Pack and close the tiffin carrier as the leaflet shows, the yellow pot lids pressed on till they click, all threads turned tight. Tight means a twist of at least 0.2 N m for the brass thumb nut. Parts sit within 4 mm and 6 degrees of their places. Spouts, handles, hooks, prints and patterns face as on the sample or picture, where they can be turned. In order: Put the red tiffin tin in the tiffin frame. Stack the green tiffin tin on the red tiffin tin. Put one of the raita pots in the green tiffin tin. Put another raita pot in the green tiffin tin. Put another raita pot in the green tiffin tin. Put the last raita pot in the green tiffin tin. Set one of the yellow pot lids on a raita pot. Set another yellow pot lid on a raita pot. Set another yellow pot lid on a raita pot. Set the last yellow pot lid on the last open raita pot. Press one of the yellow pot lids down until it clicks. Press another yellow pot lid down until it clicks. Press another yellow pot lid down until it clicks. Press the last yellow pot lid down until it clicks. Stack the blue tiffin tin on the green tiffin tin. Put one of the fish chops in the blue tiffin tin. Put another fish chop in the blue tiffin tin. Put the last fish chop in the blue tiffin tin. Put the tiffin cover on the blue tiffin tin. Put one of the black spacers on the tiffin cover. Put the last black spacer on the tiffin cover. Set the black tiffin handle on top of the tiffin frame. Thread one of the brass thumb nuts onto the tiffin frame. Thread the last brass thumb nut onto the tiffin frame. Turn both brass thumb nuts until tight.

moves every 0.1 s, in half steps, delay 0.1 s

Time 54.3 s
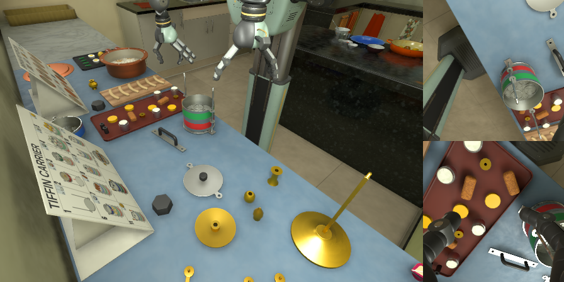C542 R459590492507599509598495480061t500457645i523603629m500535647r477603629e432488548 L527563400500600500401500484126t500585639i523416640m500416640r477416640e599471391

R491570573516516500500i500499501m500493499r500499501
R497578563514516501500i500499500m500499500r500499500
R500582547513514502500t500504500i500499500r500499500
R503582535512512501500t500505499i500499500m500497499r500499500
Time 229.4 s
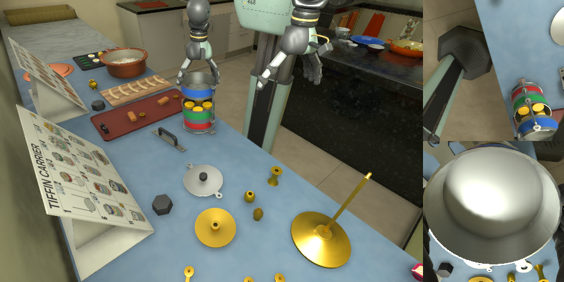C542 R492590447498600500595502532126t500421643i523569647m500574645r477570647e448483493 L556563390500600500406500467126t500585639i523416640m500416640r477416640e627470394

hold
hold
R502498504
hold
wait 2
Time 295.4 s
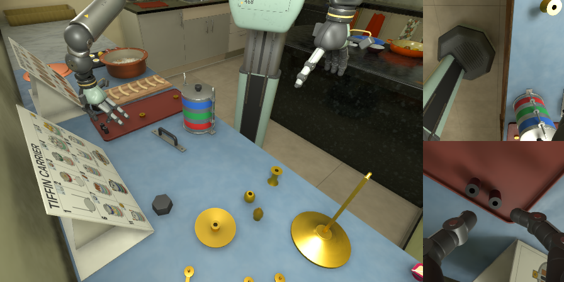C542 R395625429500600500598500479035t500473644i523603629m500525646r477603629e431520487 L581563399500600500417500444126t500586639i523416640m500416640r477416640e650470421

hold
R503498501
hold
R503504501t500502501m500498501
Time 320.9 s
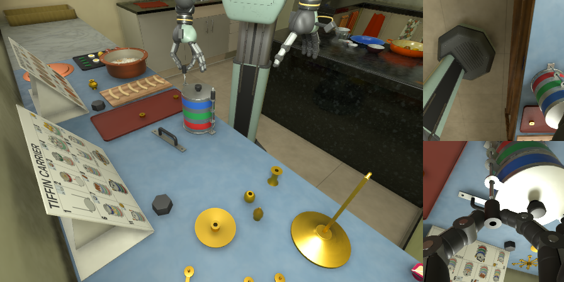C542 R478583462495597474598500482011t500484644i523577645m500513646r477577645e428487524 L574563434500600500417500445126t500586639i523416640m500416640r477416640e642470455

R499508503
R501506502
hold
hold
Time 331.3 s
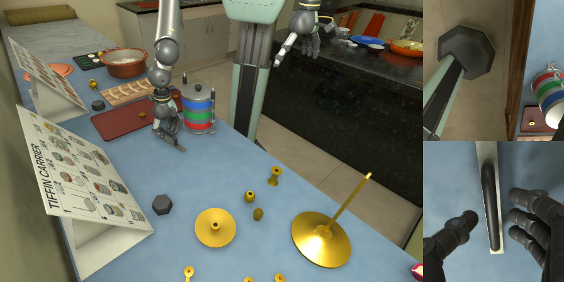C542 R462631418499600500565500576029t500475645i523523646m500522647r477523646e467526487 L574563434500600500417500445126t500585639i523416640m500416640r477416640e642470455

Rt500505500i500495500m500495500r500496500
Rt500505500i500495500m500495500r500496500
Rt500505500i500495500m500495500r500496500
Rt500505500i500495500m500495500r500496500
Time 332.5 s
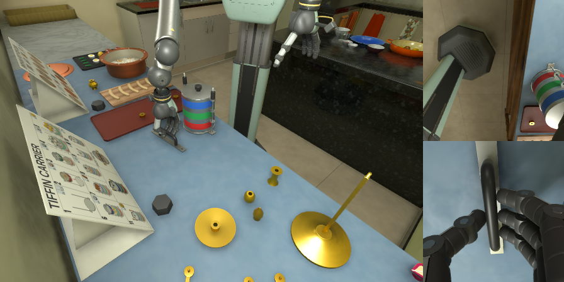C542 R462631418499600500565500576010t500484645i523512646m500512647r477513647e467526487 L574563434500600500417500445126t500585639i523416640m500416640r477416640e642470455

R498496505t500516493m500490497r500492497
R498488505m500490496
R500478504
R500460504i500491496e494486501
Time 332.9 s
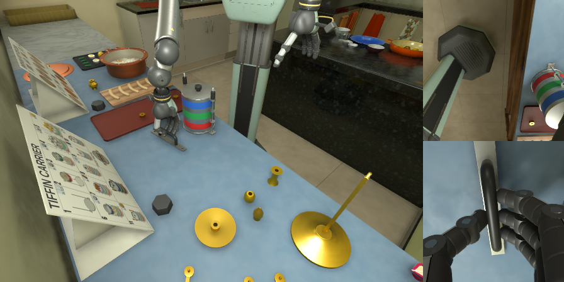C542 R462631418499600500565500576007t500486645i523511647m500512647r477512646e467525487 L574563434500600500417500445126t500586639i523416640m500416640r477416640e642470455

R500440509
R504418516500502500500
R510402522502504499500
R515396528501504497500
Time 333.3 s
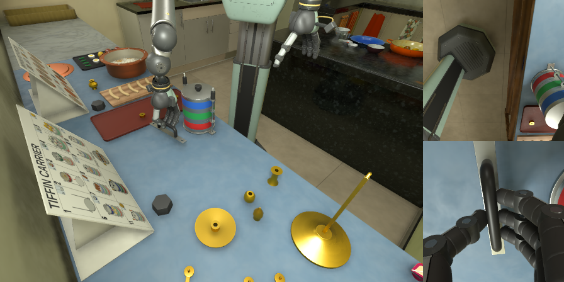C542 R462619419499600500565501576007t500486645i523511646m500511647r477512646e460517489 L574563433500600500417500445126t500585639i523416640m500416640r477416640e642470455

R519398535499504498500e464426526
R522400541500504500500
R526404545502504499500e478430527
R529408550502504499500e485426528
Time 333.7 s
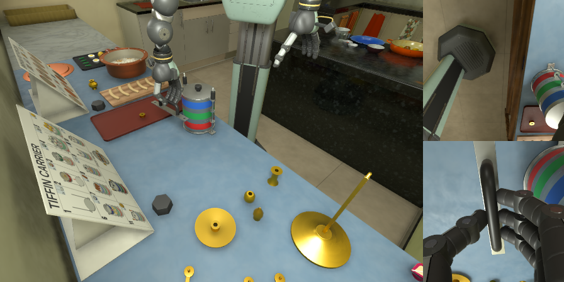C542 R467594427499600499568501573007t500486645i523511646m500511647r477512646e449497497 L574563434500600500417500445126t500585639i523416640m500416640r477416640e642470455

R531410554502504499500e487426534
R534418559502504499500e489432535
R536426563502504499500e490438537
R534446559502504499500e490454532
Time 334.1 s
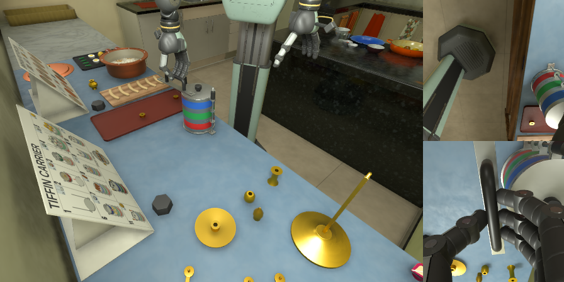C542 R473577437499600500570501572007t500486645i523511646m500511647r477512646e446484504 L574563434500600500417500445126t500585639i523416640m500416640r477416640e642470455

R530468552e495464525
R523496540502502499500e497480515
R517516527e496500505
R508522516e496510497
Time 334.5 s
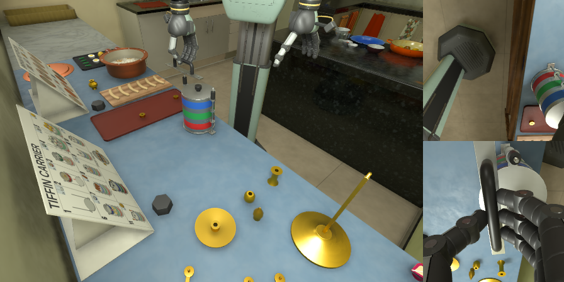C542 R479571448499600500571501570007t500486645i523511646m500511647r477512646e445476510 L574563434500600500417500445126t500585639i523416640m500416640r477416640e642470455

R502520508
hold
R500502504
hold
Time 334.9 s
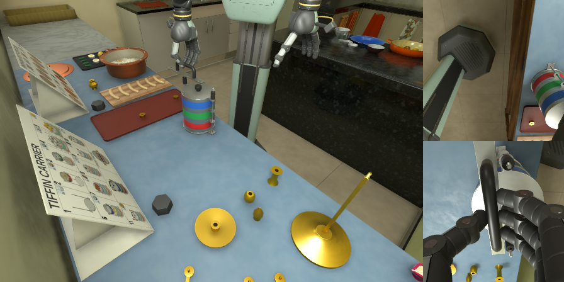C542 R480575450499600501571500570007t500486645i523511646m500511647r477512646e444478510 L574563433500600500417500445126t500585639i523416640m500416640r477416640e642470455

hold
hold
hold
R500498500
R500498500
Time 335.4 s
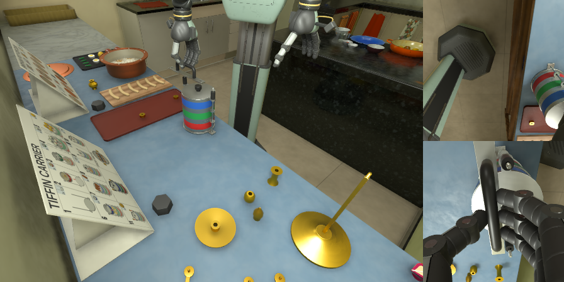C542 R480575450499600501571500570007t500486645i523511646m500511647r477512646e444478510 L574563434500600500417500445126t500585639i523416640m500416640r477416640e642470455

hold
R499498503
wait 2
R512498498
R527498495499502498500i500490496
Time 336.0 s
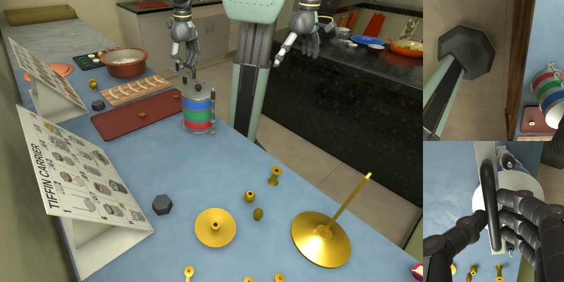C542 R480575450499600501571500570007t500486645i523511646m500511647r477512646e444478510 L574563434500600500417500445126t500585639i523416640m500416640r477416640e642470455

R541500492500504500500
R548502488502504499500
R543506491
R529510496502502499500
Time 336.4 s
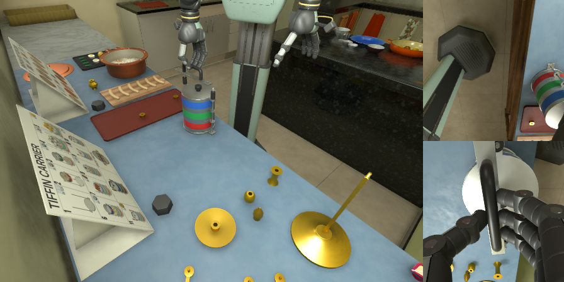C542 R488575447500600501573499568007t500486645i523511646m500511647r477512646e449479505 L574563434500600500417500445126t500585639i523416640m500416640r477416640e642470455

R513508500
R504508503
R500508504
R497508504
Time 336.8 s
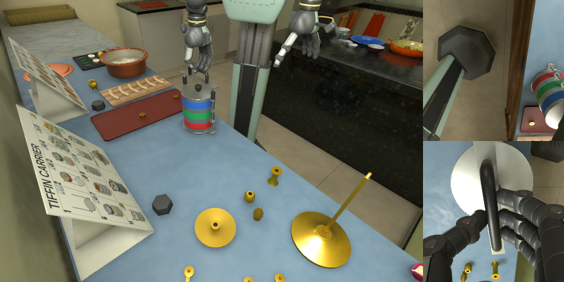C542 R492578446500600502574498568007t500486645i523511646m500511647r477512646e451481502 L574563434500600500417500445126t500585639i523416640m500416640r477416640e642470455

R497508504
R499506503
hold
hold
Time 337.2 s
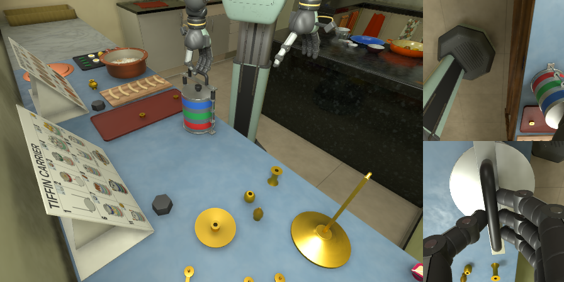C542 R492580446500600502574498568007t500486645i523511646m500511647r477512646e451482502 L574563434500600500417500445126t500585639i523416640m500416640r477416640e642470455

hold
hold
hold
R499496503
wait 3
R500504504
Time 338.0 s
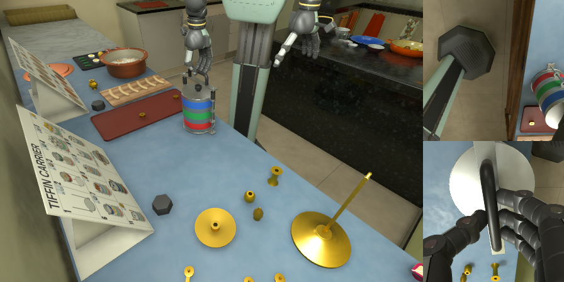C542 R492580446500600502574498568007t500486645i523511646m500511647r477512646e451482502 L574563434500600500417500445126t500586639i523416640m500416640r477416640e642470455

R500510504
R499512503
R499510503
R499506503
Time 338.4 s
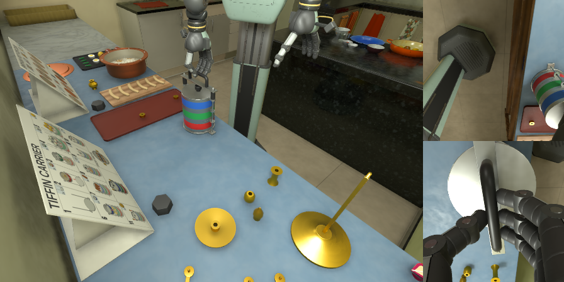C542 R492582446500600502574498568007t500486645i523511646m500511647r477512646e451483501 L574563434500600500417500445126t500585639i523416640m500416640r477416640e642470455

hold
Rt500514494i500489495
hold
Rt500511495i500492496m500492497r500495498
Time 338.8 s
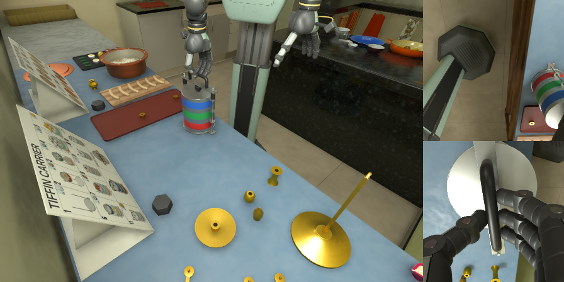C542 R492583447500600502574498568007t500486645i523511646m500511647r477512646e451483501 L574563434500600500417500445126t500585639i523416640m500416640r477416640e642470455

Rt500504498i500497499m500497499r500498499
Rt500500499i500501500m500501500r500501500
Rt500499500
R500500504i500501500m500501500r500501500
Ri500501500m500501500r500501500
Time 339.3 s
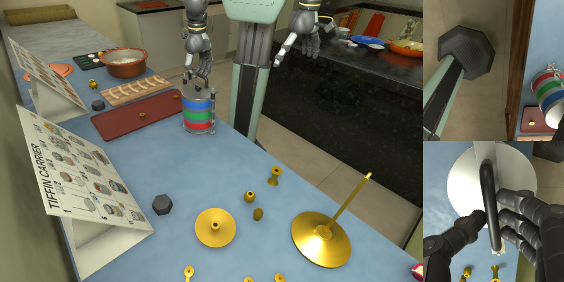C542 R492583446500600502574498568011t500484645i523512646m500513647r477514646e451483501 L574563434500600500417500445126t500585639i523416640m500416640r477416640e642470455

Rt500498500i500504500m500503500r500503500
R499498503t500493500i500508500m500507500r500507500
Rt500492500i500508500m500508500r500507500
Rt500495500m500506500r500505500
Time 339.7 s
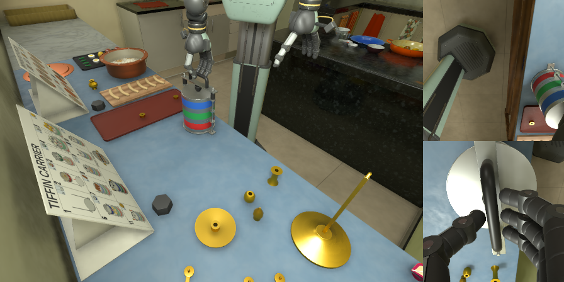C542 R492583447500600502574498568018t500481645i523516646m500517647r477518646e451483501 L574563434500600500417500445126t500585639i523416640m500416640r477416640e642470455

hold
hold
hold
R499490503
R499478503
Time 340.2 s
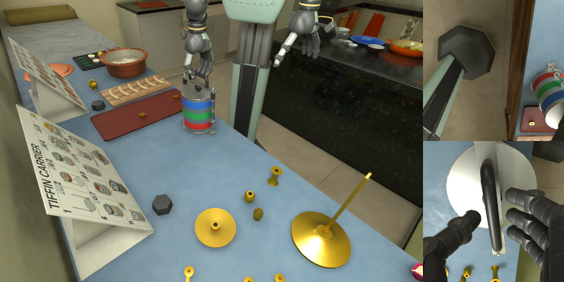C542 R492583447500600502574498568026t500477645i523521647m500521647r477521647e451483501 L574563434500600500417500445126t500585639i523416640m500416640r477416640e642470455

R499462503
R500450504e506470511
R499450503e507470510
R499464503e506482506
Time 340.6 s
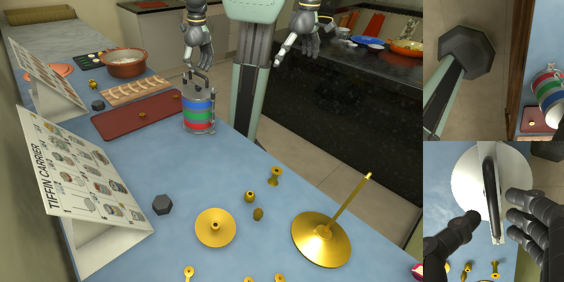C542 R492575447500600502573498568026t500478645i523521647m500521647r477521647e451479503 L574563434500600500417500445126t500585639i523416640m500416640r477416640e642470455

R501490502e504496500
R499508503
R499510503
hold
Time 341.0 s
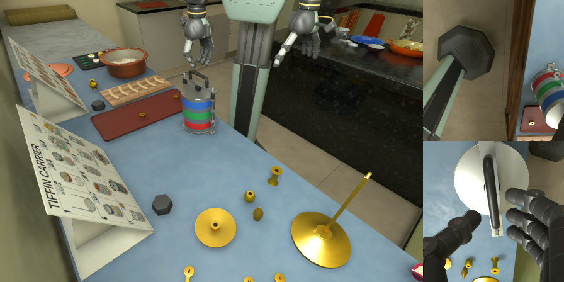C542 R492572447500600502574498568026t500478645i523521647m500521647r477521647e452477504 L574563434500600500417500445126t500585639i523416640m500416640r477416640e642470455

hold
hold
Rt500497501i500504501m500503501r500504501
Rt500485504i500519503m500515503r500519503
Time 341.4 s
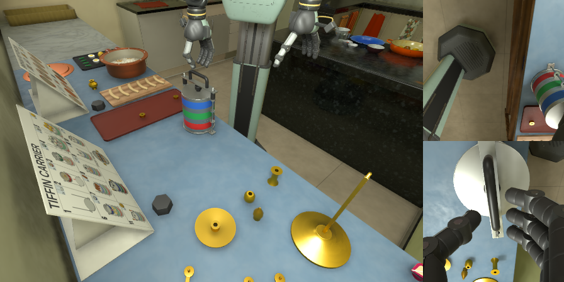C542 R492573447500600502574498568026t500478645i523521647m500521647r477521647e452477504 L574563434500600500417500445126t500585639i523416640m500416640r477416640e642470455

Rt500469505i500552500m500534504r500546502
Rt500455501i500565491m500546500r500569488
Rt500458497i500558484m500540497r500557485
Rt500471495i500538481m500524495
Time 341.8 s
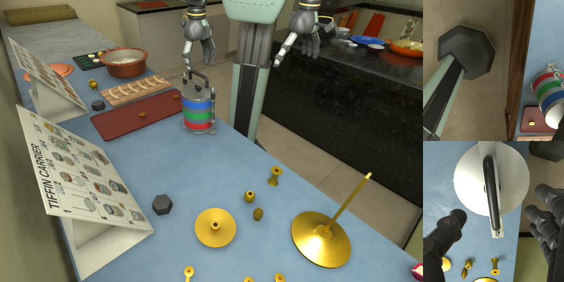C542 R492573447500600502574498568078t500454650i523563650m500550652r477561650e452477504 L574563434500600500417500445126t500585639i523416640m500416640r477416640e642470455

Rt500484495r500513491
Ri500510492r500512491
Rm500502499r500509493
R498496505t500501499m500498500
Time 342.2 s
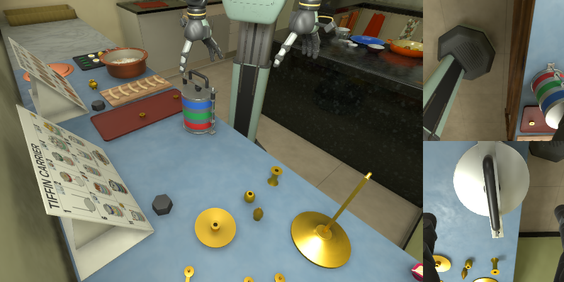C542 R492573447500600502574498568126t500427646i523600631m500573647r477596634e452477504 L574563434500600500417500445126t500585639i523416640m500416640r477416640e642470455

R496490509t500506500m500494500
R489488522t500509500m500490500
R478496539499496498500t500511500m500489500
R467510556499492498500t500510499m500489499
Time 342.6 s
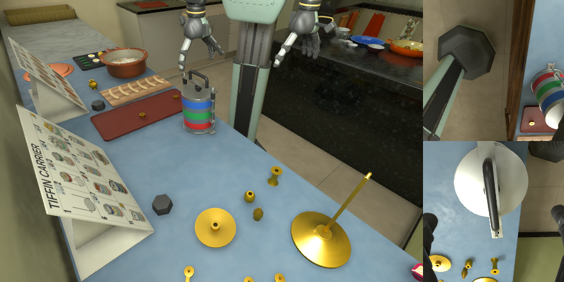C542 R491571448500600502574498568119t500431646i523602630m500567647r477602629e450476505 L574563433500600500417500445126t500585639i523416640m500416640r477416640e642470455

R457524573498488501500t500508499m500490499
R455536578498486501500t500506500m500489500
R455542578500484500500t500506500m500489500
R458548574500484500500t500506500m500488500e454522545
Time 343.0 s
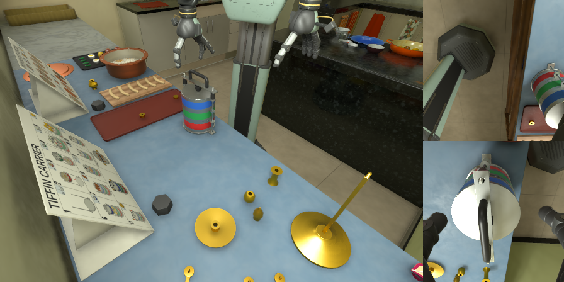C542 R483576462500600501568499574096t500441645i523602630m500554646r477602629e438478516 L574563434500600500417500445126t500585639i523416640m500416640r477416640e642470455

R461552571500484500500t500508500m500488500e456524546
R461554568500486500500t500508500m500488500e458528545
R461558568500486500500t500509500m500488500
R464562564500484500500t500509500m500488500
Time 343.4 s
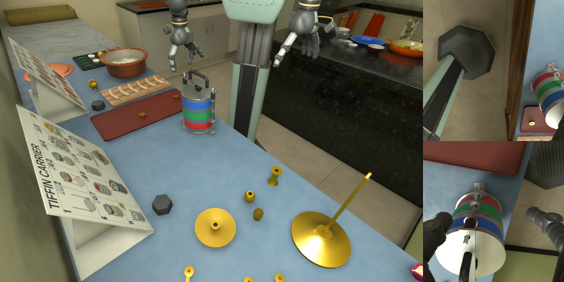C542 R474588477500600500558499581076t500447645i523602630m500541647r477602629e428484526 L574563434500600500417500445126t500585639i523416640m500416640r477416640e642470455

R466566563500484500500t500509500m500494500e460560544
R469570557498484501500t500509500m500495500e463568542
R471574552498486501500t500509500m500496500e468576542
R474576545498486501500t500510500e475576538
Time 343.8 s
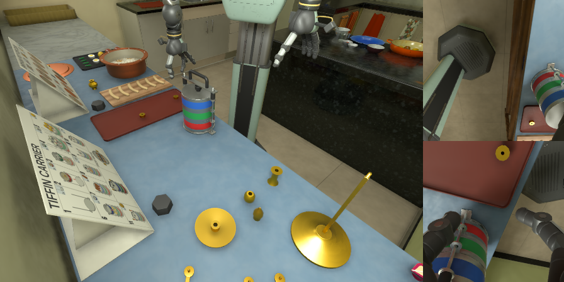C542 R466603491501600500548500588057t500457645i523602630m500531647r477602629e420496536 L574563434500600500417500445126t500585639i523416640m500416640r477416640e642470455

R479576538498486501500t500511500e483572532
R487570527500490500500t500502499m500496499
R492558515500494500500t500505499i500497502m500490498r500497502
R498542508i500500499m500500501r500500499
